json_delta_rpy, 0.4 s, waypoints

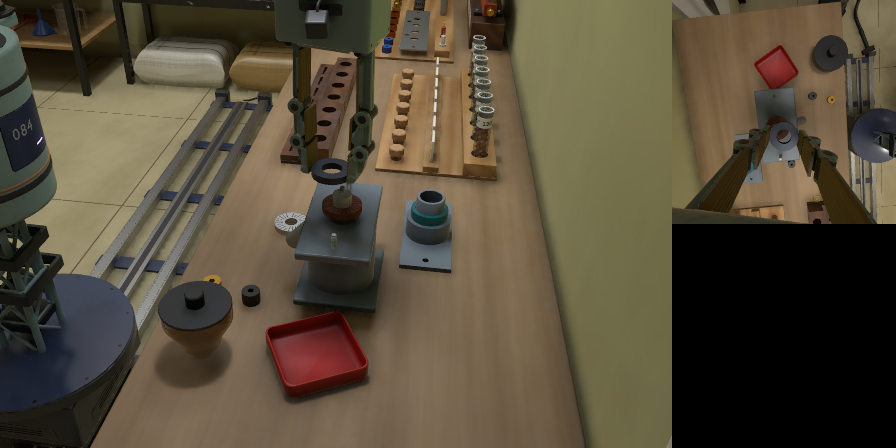R 815 -310 207, 0 0 -100, -98 22 0, 53. Camera 940 -1075 637, -13 81 -57, 99 16 1

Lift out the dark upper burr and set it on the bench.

{"arm": {"position": {"x": -97.8, "y": 20.9, "z": -58.5}, "rotation": {"roll": 0.1, "pitch": 0.2, "yaw": 0.0}, "grip": 0.25}}
